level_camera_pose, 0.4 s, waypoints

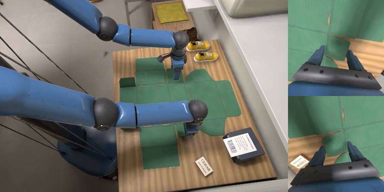R 159 816 271, 0 100 5, -7 -5 100, 71. L 134 815 586, 0 100 -4, -8 4 100, 72. Base. Camera 868, -4 88 48, 100 4 0
R540704318500600505493495600071 L533704397500600496492504600072 B500500500

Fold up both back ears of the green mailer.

R539697324500600506492494599058 L534697390500600494492506600058
